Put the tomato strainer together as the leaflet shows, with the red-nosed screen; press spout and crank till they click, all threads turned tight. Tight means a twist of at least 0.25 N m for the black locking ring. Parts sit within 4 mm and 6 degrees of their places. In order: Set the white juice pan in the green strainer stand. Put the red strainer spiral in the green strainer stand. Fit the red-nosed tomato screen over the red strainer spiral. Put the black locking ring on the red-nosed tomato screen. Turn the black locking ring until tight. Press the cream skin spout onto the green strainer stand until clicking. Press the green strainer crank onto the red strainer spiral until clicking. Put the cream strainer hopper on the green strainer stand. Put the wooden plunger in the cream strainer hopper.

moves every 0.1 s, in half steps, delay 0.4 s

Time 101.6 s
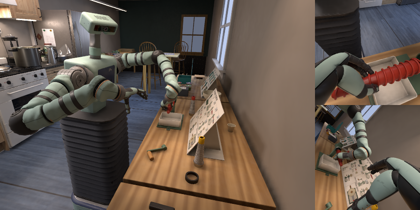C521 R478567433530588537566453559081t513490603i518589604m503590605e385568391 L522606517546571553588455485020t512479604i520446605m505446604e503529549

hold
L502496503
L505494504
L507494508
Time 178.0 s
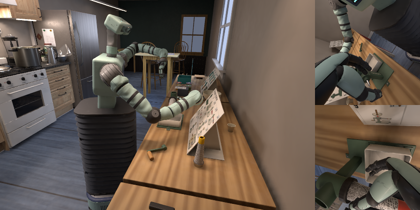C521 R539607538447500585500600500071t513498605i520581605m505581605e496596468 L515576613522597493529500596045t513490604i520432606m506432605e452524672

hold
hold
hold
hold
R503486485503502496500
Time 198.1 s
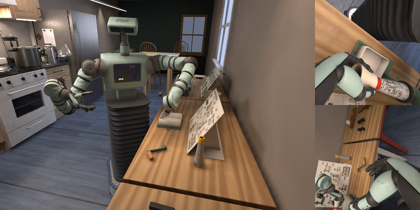C521 R417576468593499536526572435071t513498605i520581605m505581605e357610522 L522607519530511595532405500024t505480603i519445604m501443604e552537526

L505500493
hold
hold
hold
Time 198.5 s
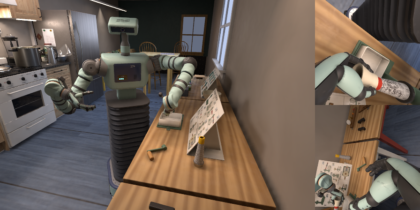C521 R417576469593499536526571435071t513498605i520581605m505581605e357610522 L522607518530511595532405500024t505480603i519445605m501443604e551537525

Lt508469488i498515495m503516493
Lt503488498i500505499m502505499
Lt500501500i500499500m499500500
L503500494t500501500i499499500m499499500
Lt499501500i499498500m499498500
Lt500501500i499499500m499497500
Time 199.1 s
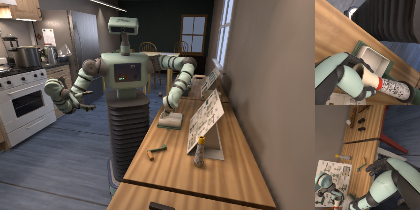C521 R417576469593499536526571435071t513498605i520581605m505581605e357610522 L522607518530510595532405500024t506480603i520444605m502443605e550537525

Lt501505500i500495500m499494500
Lt504510500i500488500m501489500
Lt505513500i500482499m503484500
Lt505512501i500486500m503486500
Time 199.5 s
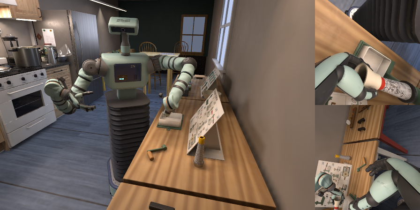C521 R417576468593499536526572435071t513498605i520581605m505581605e357610522 L523607517530511595532405500030t506483604i520441605m501441605e550537524

Lm503492500
hold
Lt501501500
L496496497m501500500
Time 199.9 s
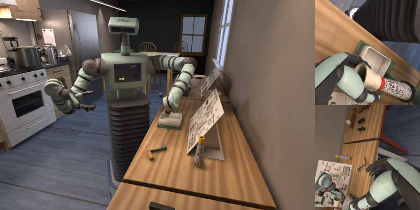C521 R417576469593499536526571435071t513498605i520581605m505581605e357610522 L523607517530511595531405501049t509491604i520430605m502430605e550537524

L492494491501500502500
L487492477
L488492466
L488494466
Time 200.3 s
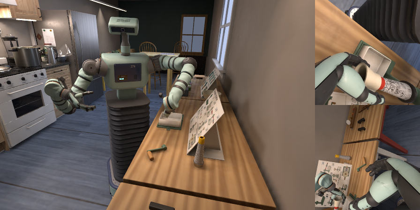C521 R417576469593499536526571435071t513498605i520581605m505581605e357610522 L523607517530511595531405501064t512499605i520422605m505423605e550537524

L490494474
L495496487
hold
hold
